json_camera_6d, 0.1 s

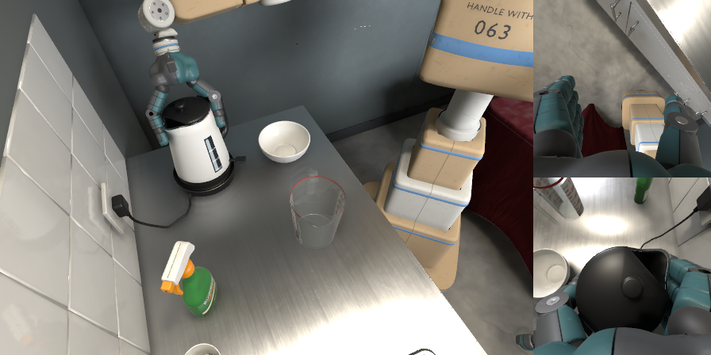R -194 -133 824, 24 92 31, -94 29 -15, 120, tips 0 -73 180, 43 72 183, 14 72 183, -14 72 183, -43 72 183. L 578 331 563, 7 62 78, -91 -28 31, 156, tips 0 97 180, 43 -93 183, 14 -93 183, -14 -93 183, -43 -93 183. Camera 719, -7 -63 -78
{"right": {"position": [-0.194, -0.133, 0.824], "rotation": [0.227, 0.256, -0.940, -0.945, 0.292, -0.149], "gripper": 0.120, "thumb": [0.000, -0.073, 0.180], "index": [0.043, 0.072, 0.183], "middle": [0.014, 0.072, 0.183], "ring": [-0.014, 0.072, 0.183], "little": [-0.043, 0.072, 0.183]}, "left": {"position": [0.578, 0.331, 0.563], "rotation": [-0.406, 0.730, -0.549, -0.911, -0.276, 0.306], "gripper": 0.156, "thumb": [0.000, 0.097, 0.180], "index": [0.043, -0.093, 0.183], "middle": [0.014, -0.093, 0.183], "ring": [-0.014, -0.093, 0.183], "little": [-0.043, -0.093, 0.183]}}

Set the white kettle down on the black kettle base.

{"right": {"position": [-0.193, -0.130, 0.821], "rotation": [0.230, 0.283, -0.931, -0.944, 0.297, -0.143], "gripper": 0.105, "thumb": [0.000, -0.051, 0.181], "index": [0.043, 0.062, 0.184], "middle": [0.014, 0.062, 0.184], "ring": [-0.014, 0.062, 0.184], "little": [-0.043, 0.062, 0.184]}, "left": {"position": [0.578, 0.331, 0.563], "rotation": [-0.406, 0.730, -0.550, -0.911, -0.278, 0.304], "gripper": 0.156, "thumb": [0.000, 0.097, 0.180], "index": [0.043, -0.093, 0.183], "middle": [0.014, -0.093, 0.183], "ring": [-0.014, -0.093, 0.183], "little": [-0.043, -0.093, 0.183]}}
